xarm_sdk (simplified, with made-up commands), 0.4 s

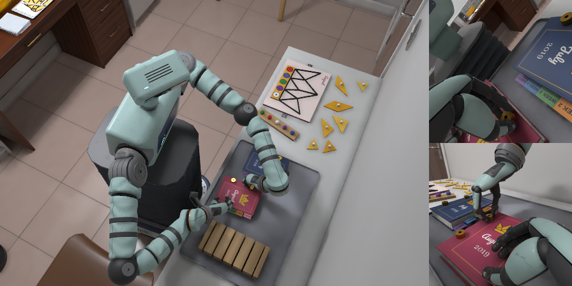R 373 -126 48, -15 69 -71, 97 22 1, 22, tips 13 22 104, 20 57 105, 5 57 106. L 470 -36 46, -1 -1 -100, 97 -25 0, 9, tips 12 -28 104, 20 -48 105, 4 -50 105. Base. Camera 546 -639 1438, -18 46 -87, 94 33 -2
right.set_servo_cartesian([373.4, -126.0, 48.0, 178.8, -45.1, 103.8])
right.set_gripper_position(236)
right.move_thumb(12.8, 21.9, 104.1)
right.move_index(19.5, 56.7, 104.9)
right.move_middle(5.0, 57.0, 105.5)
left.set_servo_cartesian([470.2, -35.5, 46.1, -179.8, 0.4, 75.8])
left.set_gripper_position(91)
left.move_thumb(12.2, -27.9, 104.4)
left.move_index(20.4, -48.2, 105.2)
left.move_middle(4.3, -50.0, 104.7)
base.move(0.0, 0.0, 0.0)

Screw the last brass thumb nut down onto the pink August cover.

right.set_servo_cartesian([373.3, -126.1, 43.8, 179.6, -45.0, 103.2])
right.set_gripper_position(255)
right.move_thumb(12.5, 22.3, 104.2)
right.move_index(19.5, 56.5, 104.9)
right.move_middle(3.4, 61.2, 107.7)
left.set_servo_cartesian([468.7, -36.5, 46.3, -180.2, 0.3, 70.1])
left.set_gripper_position(0)
left.move_thumb(12.7, -45.5, 98.1)
left.move_index(17.9, -40.6, 102.0)
left.move_middle(4.9, -44.0, 101.9)
